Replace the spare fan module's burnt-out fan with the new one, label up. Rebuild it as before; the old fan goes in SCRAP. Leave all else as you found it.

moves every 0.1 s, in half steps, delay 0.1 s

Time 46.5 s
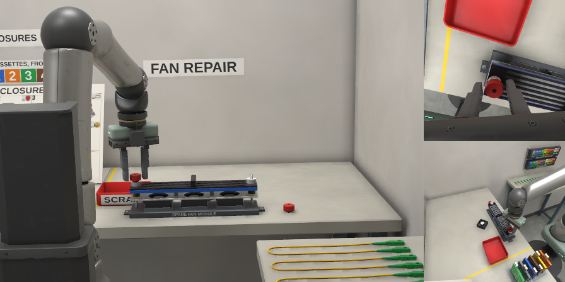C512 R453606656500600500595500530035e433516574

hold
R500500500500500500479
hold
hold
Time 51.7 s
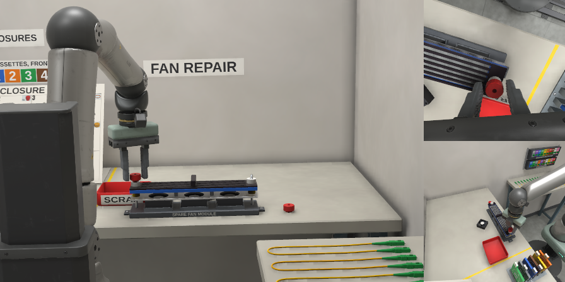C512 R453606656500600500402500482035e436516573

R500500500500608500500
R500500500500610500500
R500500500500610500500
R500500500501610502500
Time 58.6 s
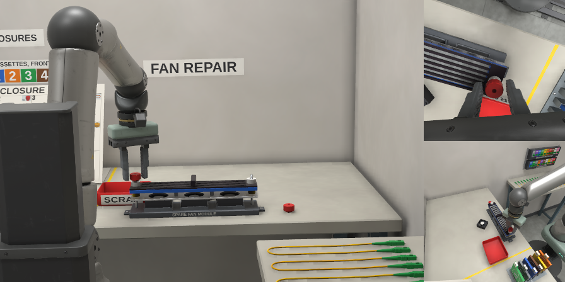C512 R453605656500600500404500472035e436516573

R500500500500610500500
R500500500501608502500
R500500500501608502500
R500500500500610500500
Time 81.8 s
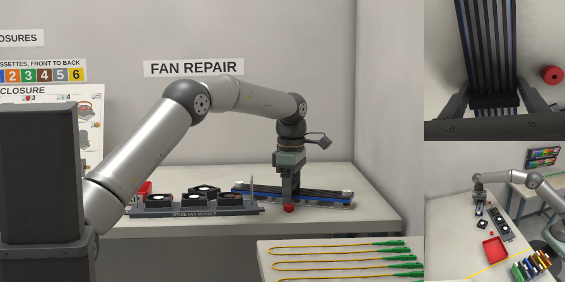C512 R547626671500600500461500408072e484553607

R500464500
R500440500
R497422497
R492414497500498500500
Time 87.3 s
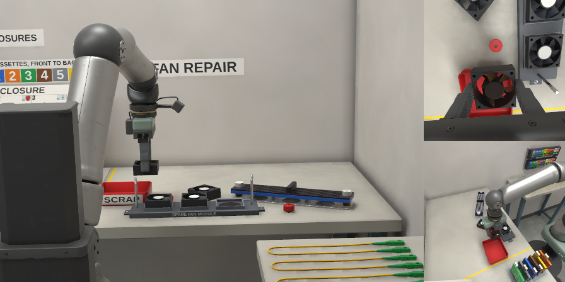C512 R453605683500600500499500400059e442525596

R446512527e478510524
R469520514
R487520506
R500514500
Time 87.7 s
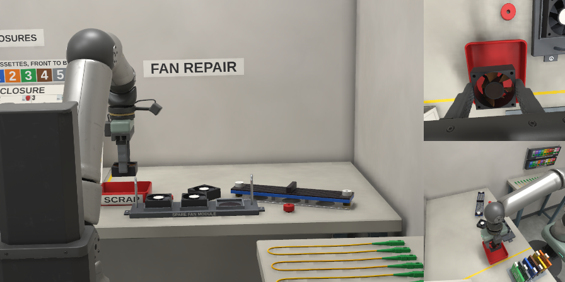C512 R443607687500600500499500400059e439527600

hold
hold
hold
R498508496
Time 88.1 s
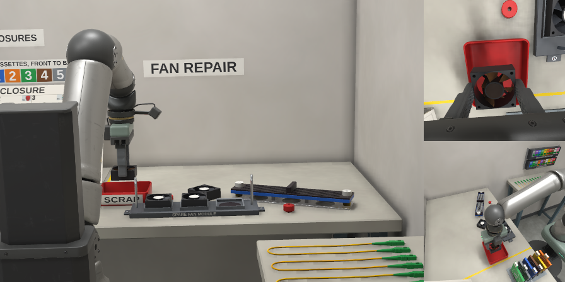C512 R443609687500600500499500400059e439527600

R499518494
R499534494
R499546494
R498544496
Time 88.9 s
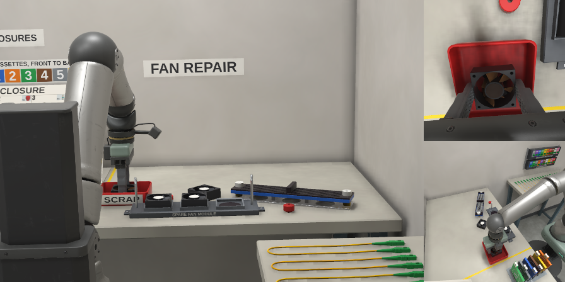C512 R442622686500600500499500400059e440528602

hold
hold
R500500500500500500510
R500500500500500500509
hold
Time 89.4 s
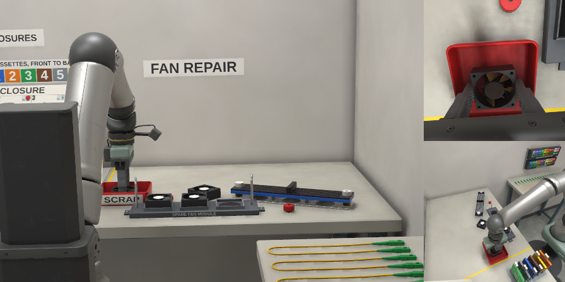C512 R442623686500600500499500400067e440529603

hold
R500494500
R500482500
R500462500
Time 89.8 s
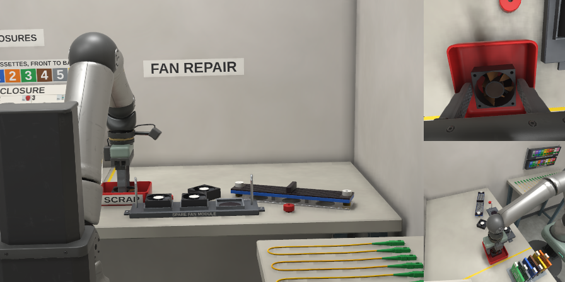C512 R442622686500600500499500400068e440529602

R502440499
R515434500500494500512
R536444501500484500500
R563466502500474500500
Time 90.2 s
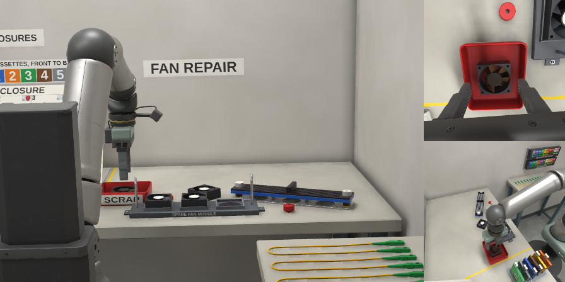C512 R445609686500600500503500400080e440526599

R586484500500464500500
R601498499500458500500
R607502499500454500500
R607502499500454500500
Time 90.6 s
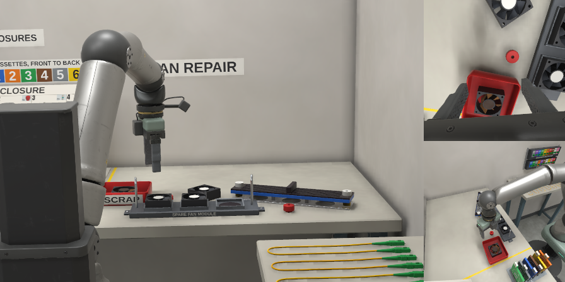C512 R467606686500600500535500406080e449528599

R608500501500454500500
R601500499500456500500
R583500499500464500500
R557504500502474499500
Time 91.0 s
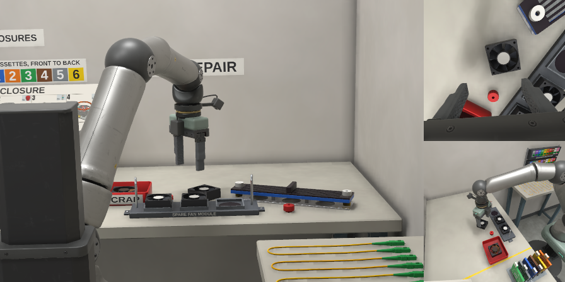C512 R487606686499600500560500420080e458532601

R533512500500486500500
R515512500499494498500
R504508500
hold
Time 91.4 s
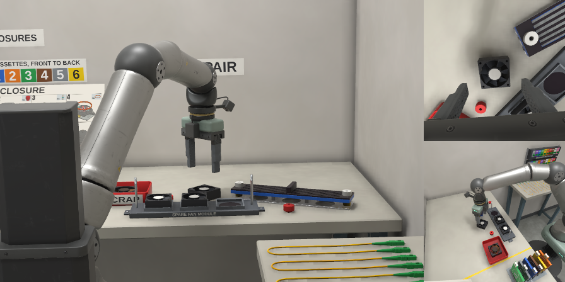C512 R493608686500600500568500427080e462534602

hold
R500514500
R500530500
R500552500
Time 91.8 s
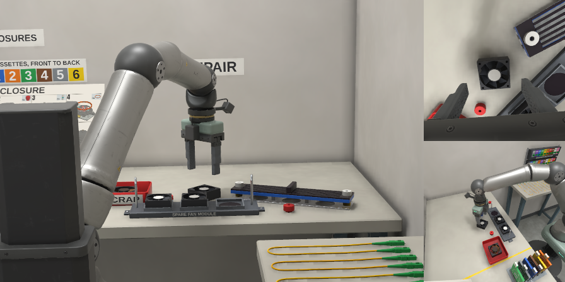C512 R493610686500600500568500427080e462534602

R500564500
R500556500
R500538500
R500518500
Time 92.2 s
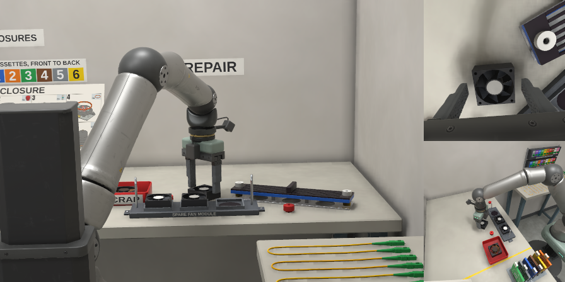C512 R493622686500600500568500426080e464537604

hold
hold
R500500500500500500473
hold
hold
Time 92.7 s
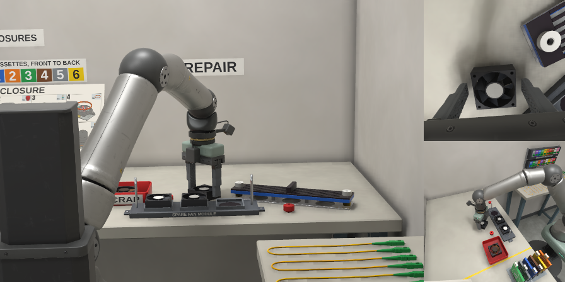C512 R493624686500600500568500426059e464537605

hold
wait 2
R500488500500500500490
R500470500
R500442500
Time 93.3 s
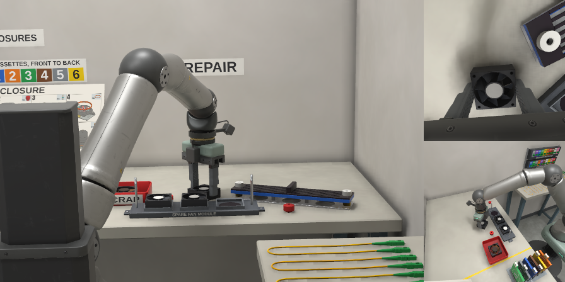C512 R493622686500600500568500426059e464536604

R503420497500504500500
R509406482500514500500
R519410460500528500500
R533436434500546500500
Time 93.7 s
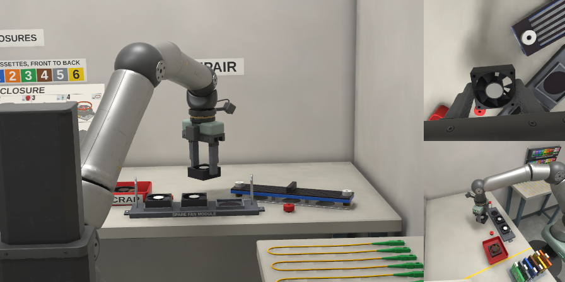C512 R494607684500600500564500423059e462533601

R542468414501562502500
R546490408500566500500
R544500414498562501500
R534520431498550501500
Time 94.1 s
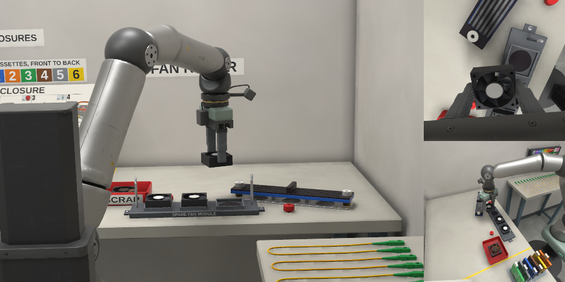C512 R503598667500600501527501404059e459525589

R524540451500534500500
R512562474500518500500
R503570492
R500558500
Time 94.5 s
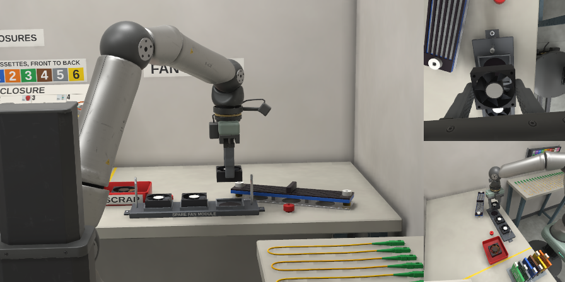C512 R508608656500600500499500400059e459524585

R500536500
R500518500
hold
hold
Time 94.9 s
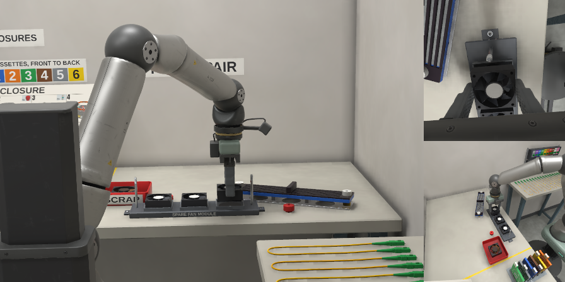C512 R508615656500600500499500400059e460525586

R501508502
R501516502
R500518500
R499516498
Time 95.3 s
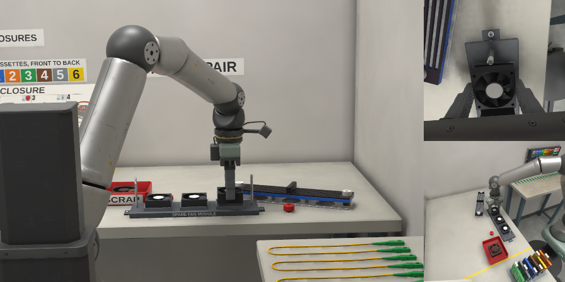C512 R509617656500600500499500400059e461525587

R500514500
R500512500
R500506500
hold
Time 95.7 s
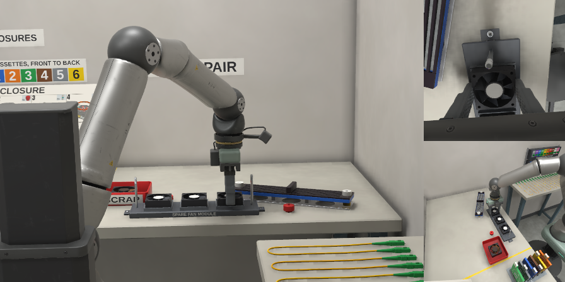C512 R508620656500600500499500400059e461526587

hold
R500502500500500500513
hold
hold
hold
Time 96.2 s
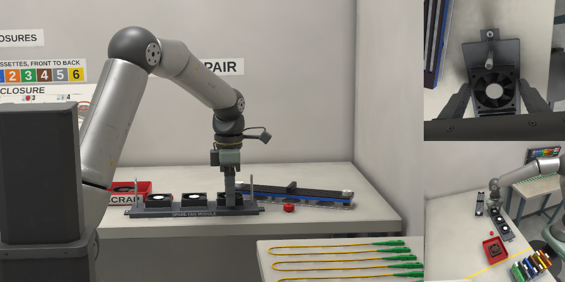C512 R508620656500600500499500400072e461526588

R500492500
R500482500
R500462500
R500440500
R511428504500504500503
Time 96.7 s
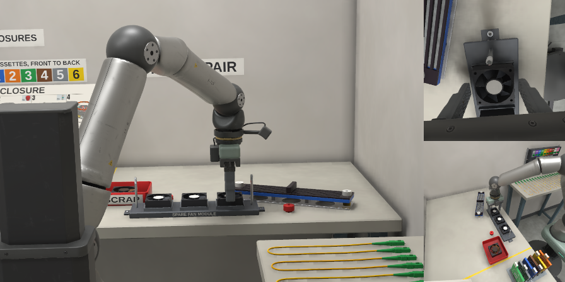C512 R508616656500600500499500400072e460525586

R527430512500508500500
R550450519500514500500
R572476526500520500500
R588496534500524500500
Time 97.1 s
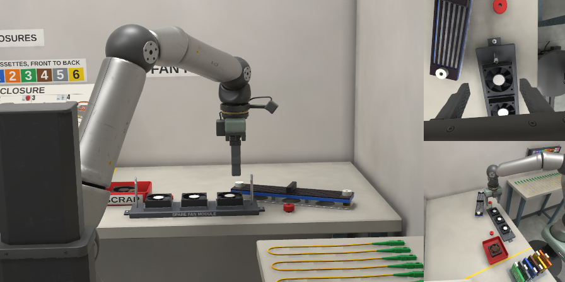C512 R514602658500600500493500400075e461525587

R596502537500528500500
R596502537500528500500
R591504535500526500500
R575518529500522500500
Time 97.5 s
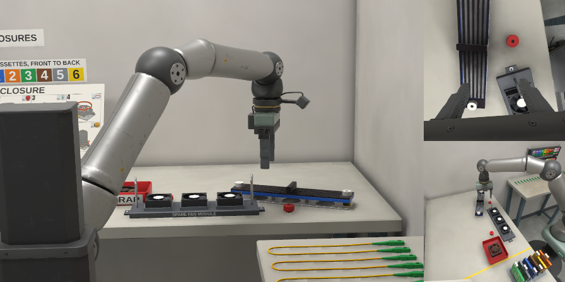C512 R535601666500600500473500404075e475538598

R556542520500516500500
R530550513501508497500
R511540506
R501520502
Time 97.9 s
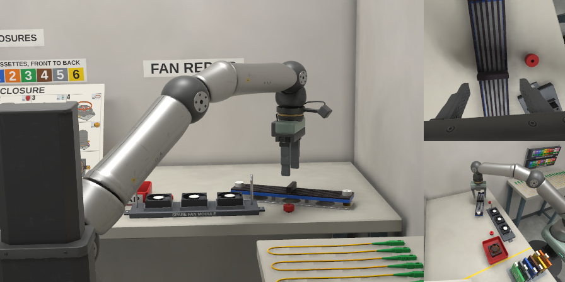C512 R547609671500600500461499408075e484552606

R500510500500500500500
hold
hold
hold
R500510500
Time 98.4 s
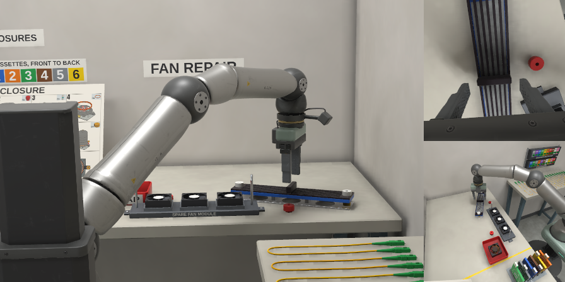C512 R547611671500600500461500408075e484552606

R500520500
R500532500
R500540500
R500546500
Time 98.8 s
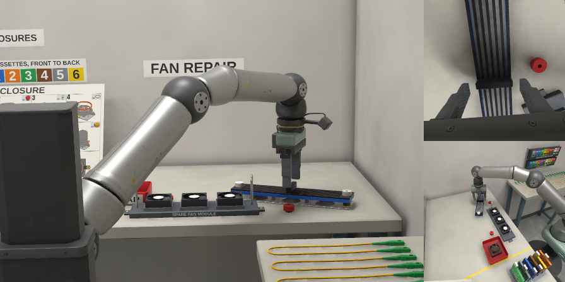C512 R547615671500600500461500408075e484552606

R501544502
R500534500
R500524500
R500512500
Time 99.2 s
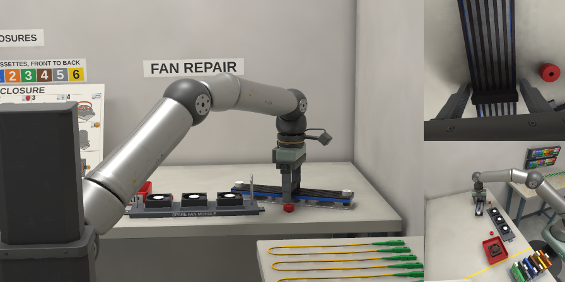C512 R547625671500600500461500408075e485553606

R500506500
hold
R500500500500500500473
hold
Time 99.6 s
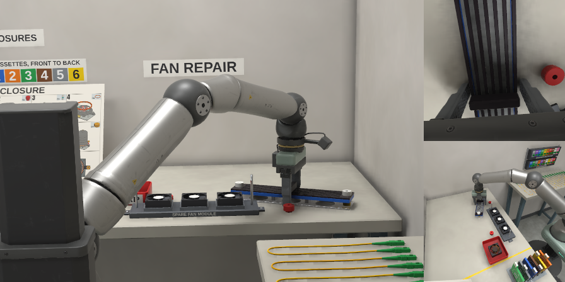C512 R547626671500600500461500408074e485553607

hold
hold
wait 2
R500490500
R500476500
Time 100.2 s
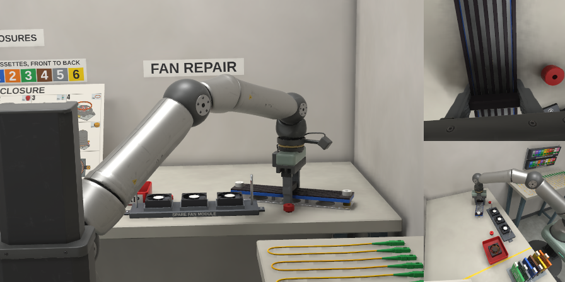C512 R547626671500600500461500408058e485553607

R500452500
R500432500
R500416500
R498410501
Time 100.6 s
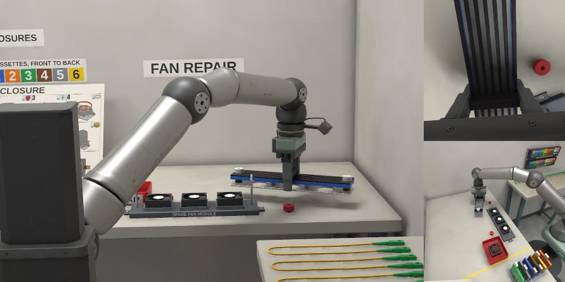C512 R547615671500600500461500408058e485552606

R490420498500498500500
R478436495500496500500
R456460490500492500500
R435482484500488500500
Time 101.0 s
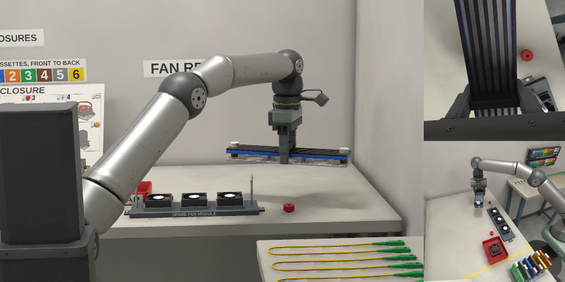C512 R542599670500600500464500407058e481546603

R416494480500484500500
R403498477500482500500
R395498474500482500500
R395496474499482503500
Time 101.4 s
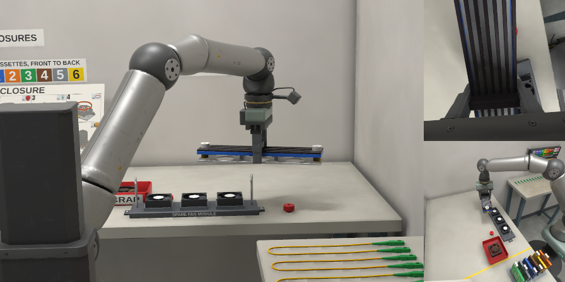C512 R522598665501600500477501403058e466530593

R395496474499480503500
R396498475500480500500
R401498477500482500500
R413500479498484501500
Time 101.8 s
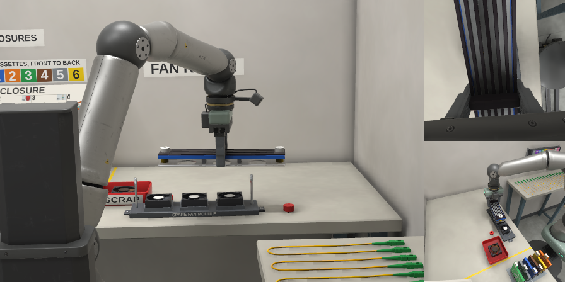C512 R499598659501600501491501400058e454521583

R431504484498488501500
R448510487500492500500
R472516493501496502500
R489518496
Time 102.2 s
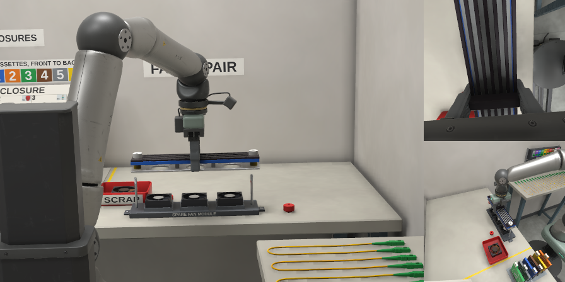C512 R487601656500600500498500400058e448518578

R498512501500498500500
hold
hold
hold
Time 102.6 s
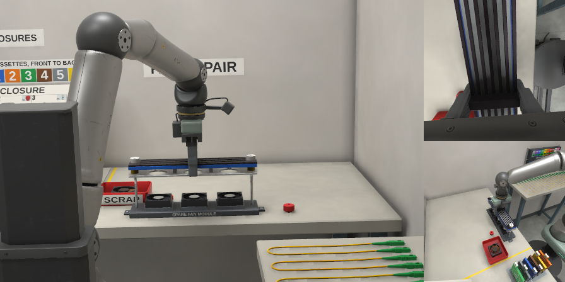C512 R487602656500600500499500400058e448518578

R500502500
R500508500
R500512500
R500510500
R500510500
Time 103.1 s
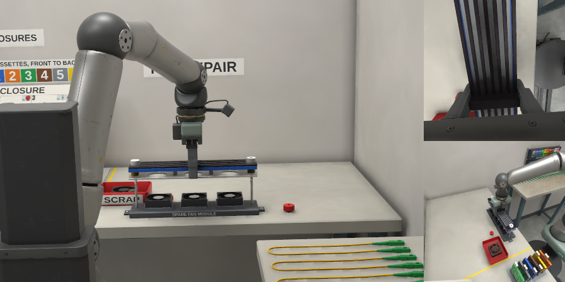C512 R487604656500600500499500400058e449519579

R500510500
R500506500
hold
hold
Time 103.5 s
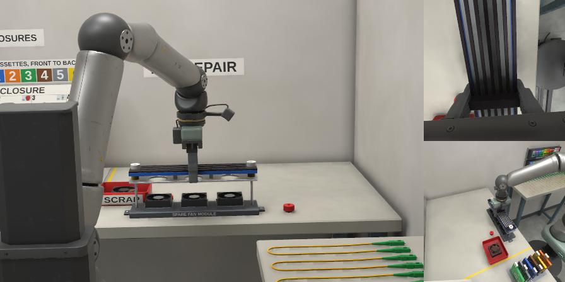C512 R487606656500600500499500400058e449519579

R500506500
R500512500
R500516500
R499518498
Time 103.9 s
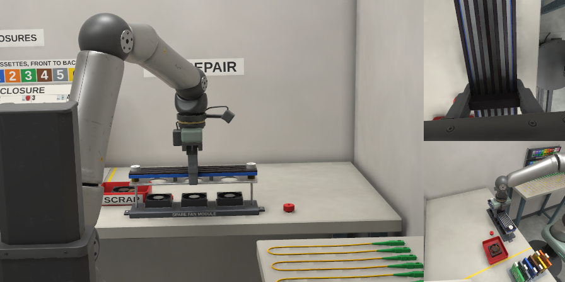C512 R487608656500600500499500400058e449519580

R500518500
R500518500
R500518500
R500518500
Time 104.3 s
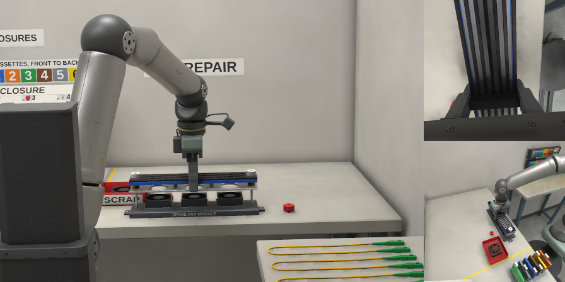C512 R487612656500600500499500400058e450520581

R500518500
R500514500
R500508500
hold
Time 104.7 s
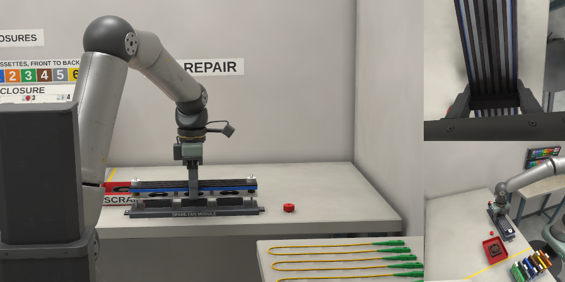C512 R487617656500600500499500400058e451520582

hold
R500500500500500500514
hold
hold
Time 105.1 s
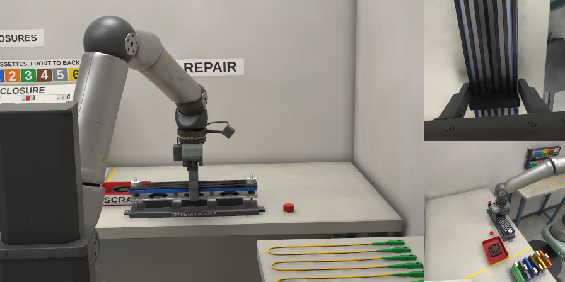C512 R487617656500600500499500400072e451520582

hold
R500496500
R500484500
R500464500
R500444500
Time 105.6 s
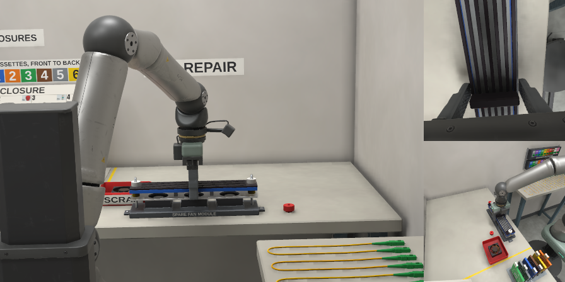C512 R487614656500600500499500400072e450520581

R497432503500496500500
R492432510500490500500
R480448524500476500474
R467472544500456500500
